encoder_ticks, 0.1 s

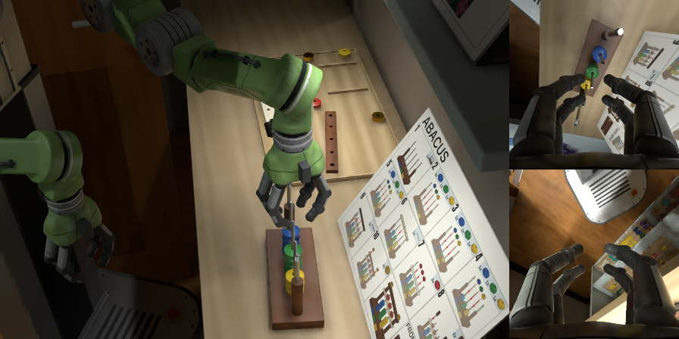R joints -8 -68 34 128 142 115 87, 168 -186 64, 0 0 -100, 46 89 0, 30, tips 18 -23 146, 18 23 147, -18 23 147, -18 -23 147. L joints -31 14 57 35 50 -134 -60, 524 -72 175, 2 -1 -100, 77 64 1, 26, tips 18 21 147, 18 -21 147, -18 -21 147, -18 21 147. Torso joints 729. Base. Camera 721 -854 982, -24 71 -66, 96 29 -4
1956,1279,2433,3500,3662,3356,3039,30,18,-23,146,18,23,147,-18,23,147,-18,-23,147,1692,2208,2702,2450,2613,524,1369,26,18,21,147,18,-21,147,-18,-21,147,-18,21,147,729,0,0,2048

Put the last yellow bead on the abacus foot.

1952,1279,2433,3501,3661,3357,3042,30,18,-23,147,18,23,147,-18,23,147,-18,-23,147,1759,2096,2846,2456,2675,444,1457,26,18,21,147,18,-21,147,-18,-21,147,-18,20,147,729,0,0,2048
